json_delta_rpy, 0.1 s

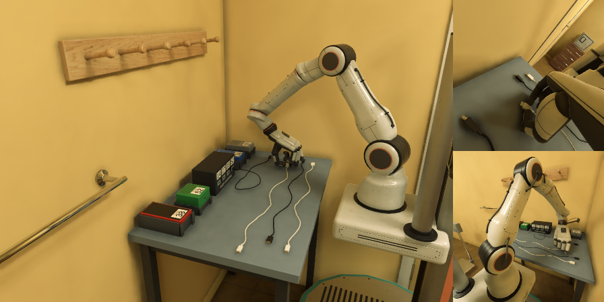R 455 -211 -4, 0 0 -100, -96 -27 0, 1, tips 23 49 154, 26 82 155, 9 62 96, -14 57 86, -30 57 78. Base. Camera 70 1157 620, 42 -83 -36, -89 -45 -2

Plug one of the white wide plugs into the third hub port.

{"arm": {"position": {"x": 0.5, "y": 0.4, "z": 0.4}, "grip": 0.00, "middle": {"middle_x": 0.0, "middle_y": 0.0, "middle_z": -1.1}, "ring": {"ring_x": 0.0, "ring_y": 0.1, "ring_z": -1.1}}}
